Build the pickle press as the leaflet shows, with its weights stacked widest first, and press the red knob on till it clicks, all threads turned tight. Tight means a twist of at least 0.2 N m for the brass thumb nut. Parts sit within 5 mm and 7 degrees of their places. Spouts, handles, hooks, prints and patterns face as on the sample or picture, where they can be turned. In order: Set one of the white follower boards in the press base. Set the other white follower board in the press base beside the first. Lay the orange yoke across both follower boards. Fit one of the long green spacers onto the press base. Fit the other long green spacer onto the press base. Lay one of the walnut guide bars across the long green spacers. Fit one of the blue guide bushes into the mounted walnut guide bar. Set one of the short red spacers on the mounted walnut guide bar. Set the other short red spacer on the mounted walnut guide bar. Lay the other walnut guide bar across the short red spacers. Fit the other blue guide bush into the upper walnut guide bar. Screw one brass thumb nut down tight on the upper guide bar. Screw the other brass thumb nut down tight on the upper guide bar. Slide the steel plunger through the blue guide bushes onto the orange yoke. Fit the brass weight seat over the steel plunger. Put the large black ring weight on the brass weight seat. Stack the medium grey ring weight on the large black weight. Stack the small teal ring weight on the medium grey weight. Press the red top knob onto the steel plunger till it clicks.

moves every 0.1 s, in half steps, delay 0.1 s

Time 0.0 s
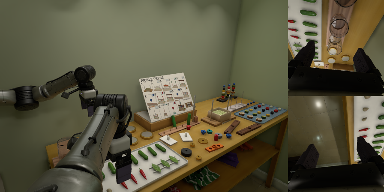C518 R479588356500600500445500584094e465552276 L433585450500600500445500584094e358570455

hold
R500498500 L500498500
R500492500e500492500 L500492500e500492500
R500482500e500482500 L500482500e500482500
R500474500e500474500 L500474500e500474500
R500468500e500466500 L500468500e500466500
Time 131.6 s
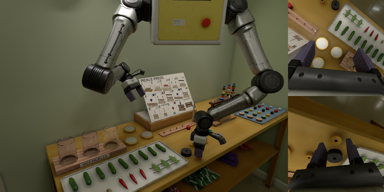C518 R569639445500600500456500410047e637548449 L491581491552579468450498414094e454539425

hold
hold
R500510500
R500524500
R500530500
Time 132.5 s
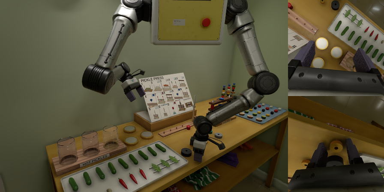C518 R569647446500600500456500410047e633550451 L491581491552579468450498414094e454539425

hold
hold
R500500500500500500460
R500500500500500500460
R500500500500500500460
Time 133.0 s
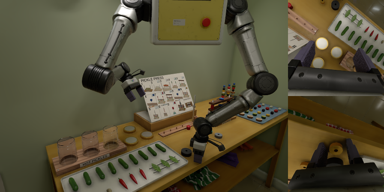C518 R569648445500600500457500410047e633551451 L491581491552579468450498414094e454539425

hold
R500500500500500500460
R500500500500500500464
hold
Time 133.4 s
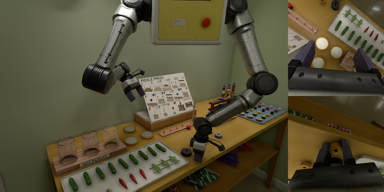C518 R569648445500600500456500410028e633551451 L491581491552579468450498414094e454539425

hold
R500496500
R501482502
R506468507500496500500
R518460524500486500500e540492522
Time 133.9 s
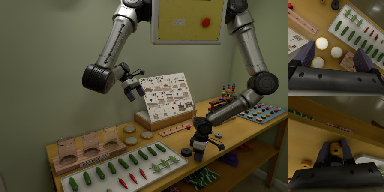C518 R569646446500600500456500410027e634550450 L491581491552579468450498414094e454539425

R529456541500476500500
R543456562500470500500
R553458572500470500500
R557462579500474500500
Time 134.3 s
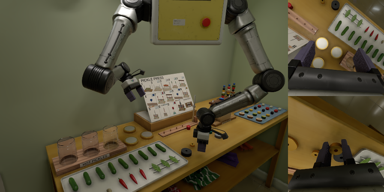C518 R575637454500600500472500404027e645548457 L491581491552579468450498414094e454539425

R555466582500476500500
R557470581500478500500
R557470581500478500500
R558470583502476499500
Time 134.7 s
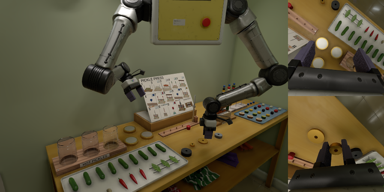C518 R589628474500600500492500400027e662540474 L491581491552579468450498414094e454539425

R558472583502474499500
R557472581500474500500
R557470581500474500500
R557470581500472500500e543450560
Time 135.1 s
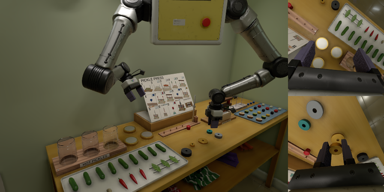C518 R602621492500600500512500401027e673531486 L491581491552579468450498414094e454539425

R557470581500472500500
R559470580500474500500
R559472580500474500500
R557472581500472500500
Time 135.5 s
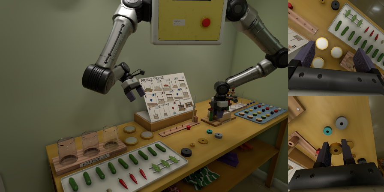C518 R615615510500600500533500405027e681519497 L491581491552579468450498414094e454539425

R557470581500472500500
R557470581500472500500
R557470581500472500500
R558470583502474499500
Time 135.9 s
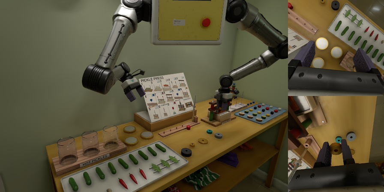C518 R628608528500600500552500415027e686508504 L491581491552579468450498414094e454539425

R560472582502474499500
R559472580500474500500
R557470581500476500500
R557470581499478498500
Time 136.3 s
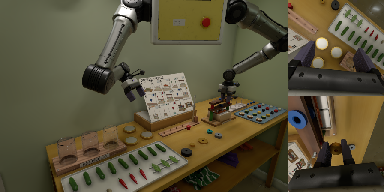C518 R641602546499600500568500426027e688500508 L491581491552579468450498414094e454539425

R557472581499478498500
R558476583500476500500
R557482581502474499500
R548492569502472499500
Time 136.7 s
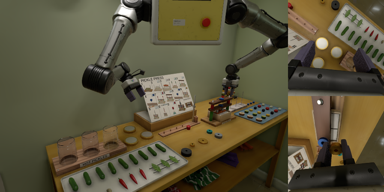C518 R654596564500600500579500439027e688497512 L491581491552579468450498414094e454539425

R539502555500470500500
R528514540500476500500
R518520526500482500500
R508514512501470498500
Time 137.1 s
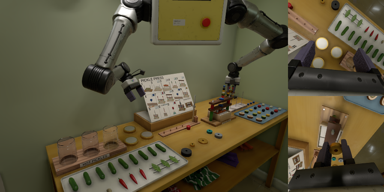C518 R662598575499600500590500456027e685500516 L491581491552579468450498414094e454539425

R503504503502450499500
R502500499500436500500
R502500499500430500500
R500500500500434500500
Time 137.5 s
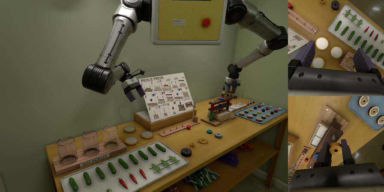C518 R662599576500600500600500494027e685500517 L491581491552579468450498414094e454539425

R500500500500442500500
R500500500500466500500
hold
R500500500500498500500
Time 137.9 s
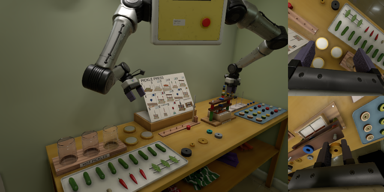C518 R662599576500600500596500528027e685500517 L491581491552579468450498414094e454539425

hold
hold
R496506507e495502512
R494512514
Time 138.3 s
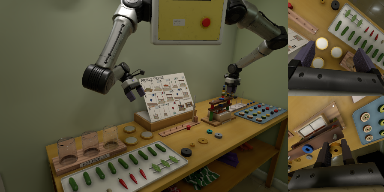C518 R662599576500600500596500528027e684500518 L491581491552579468450498414094e454539425

R495514512
R499514504
R501514502
R499512502
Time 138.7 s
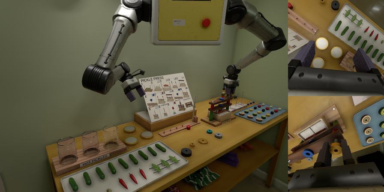C518 R662602578500600500596500528027e683503520 L491581491552579468450498414094e454540425

R500510500
R499508498
R500506500
hold
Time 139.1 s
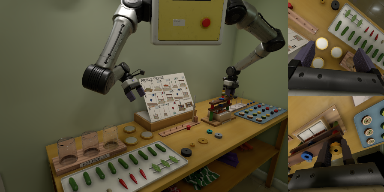C518 R661604578500600500596500528027e682504521 L491581491552579468450498414094e454540425

hold
hold
R500504500
R500508500
R500510500
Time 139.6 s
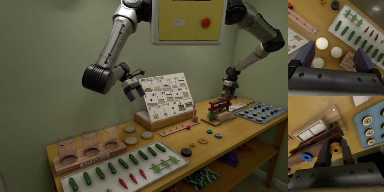C518 R662605578500600500596500528027e682504521 L491581491552579468450498414094e454540425

R500508500500506500500
R498504501500536500500
R500502500500570500500
R500502500500592500500
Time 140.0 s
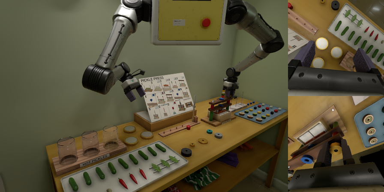C518 R662606578500600500600500510027e681505520 L491581491552579468450498414094e454540425

R500502500500604500500
R500502500500608500500
R498502501500608500500
R498502501500608500500e498504499
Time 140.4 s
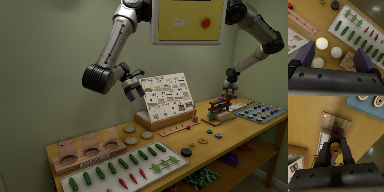C518 R662606578500600500578500437027e681507519 L491581491552579468450498414094e454540425

R498502501500608500500
R500502500500608500500
R500502500500606500500
R498502501500606500500
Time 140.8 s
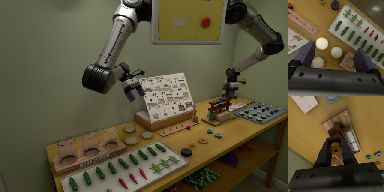C518 R662606578500600500508500400027e681508518 L491581491552579468450498414094e454539425

R498502501501608502500
R498502501501608502500
R498502501500606500500e499504498
R498502501500606500500
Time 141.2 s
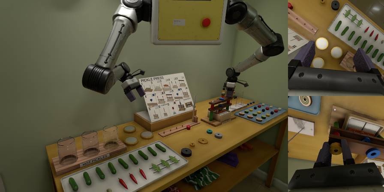C518 R662606578500600500433500426027e681510517 L491581491552579468450498414094e454539425

R498502501500608500500
R498502501500608500500
R500502500500608500500
R500502500500606500500
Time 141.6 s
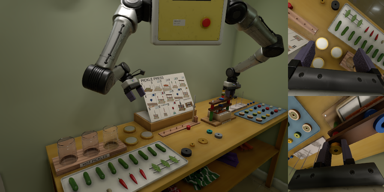C518 R662606578500600499400500498027e680512515 L491581491552579468450498414094e454540425

R500502500500606500500
R498500501502608499500
R498500501502608499500e497508497
R498500501500606500500
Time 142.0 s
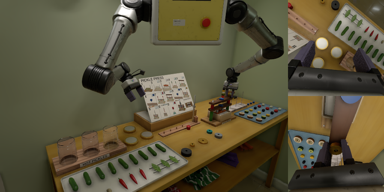C518 R662607578500600500430500571027e680514513 L491581491552579468450498414094e454539425

R500500500500604500500
R500500500500598500500
R500500500500584500510
R500500500500550500500
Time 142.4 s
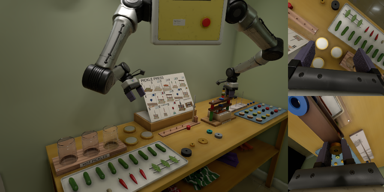C518 R662607578500600500498500600027e679516512 L491581491552579468450498414094e454539425

R500500500500518500500
hold
hold
hold
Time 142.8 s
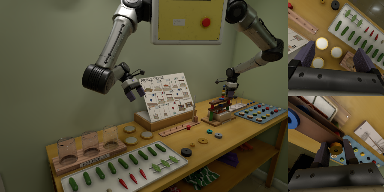C518 R662607578500600500513500599037e679516511 L491581491552579468450498414094e454539425

hold
hold
R500500500500464500500
R500500500500426500500e504488507
R501500502500408500500
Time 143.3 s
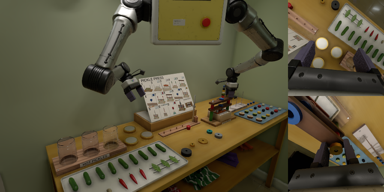C518 R661607578500600500485500599037e679515512 L491581491552579468450498414094e454539425

R501500502500400500500
R500500500500394500500
R500500500500394500500
R500500500500394500500
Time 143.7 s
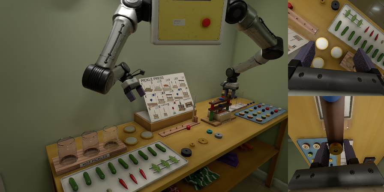C518 R662607578500600500420500560037e680514514 L491581491552579468450498414094e454539425

R499500498500394500500e503486512
R500500500500394500500
R501500502500394500500
R500500500500394500500
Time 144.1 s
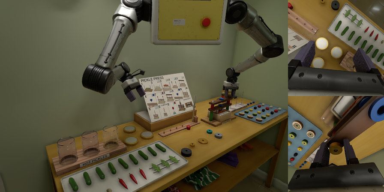C518 R661607578500600500401500483037e680511516 L491581491552579468450498414094e454539425

R499500498500394500500
R500500500500394500500
R500500500500394500500
R500500500500394500500
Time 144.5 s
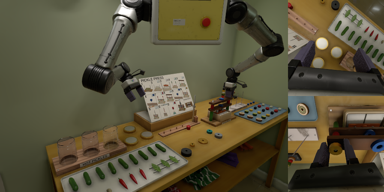C518 R661607578500600500444500417037e681510517 L491581491552579468450498414094e454539425

R500500500500394500500
R500500500500396500500
R500500500500394500500e501488512
R500500500500394500500
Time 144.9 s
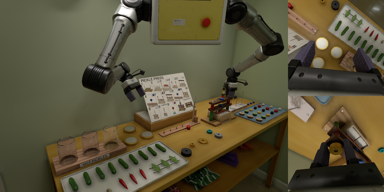C518 R661607578500600500511500401037e681509518 L491581491552579468450498414094e454539425

R501500502500394500500
R500500500500394500500
R500500500500394500500
R499500498500394500500
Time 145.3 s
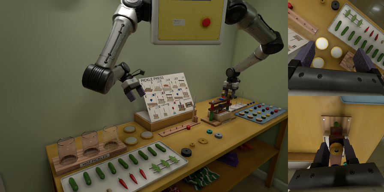C518 R662607578500600500585500447037e681507520 L491581491552579468450498414094e454539425

R500500500500396500500
R501500502500404500500
R500500500500418500500
R499500498500450500500
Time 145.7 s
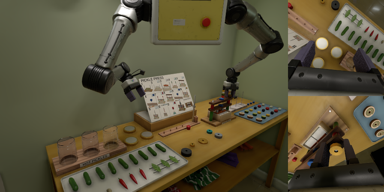C518 R661607578500600500599500516037e681506521 L491581491552579468450498414094e454539425

hold
R500500500500498500500
R501500502500500500463
hold
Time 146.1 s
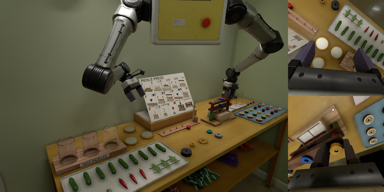C518 R661607578500600500597500524037e681506521 L491581491552579468450498414094e454539425

hold
hold
hold
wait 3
R500500500500536500500
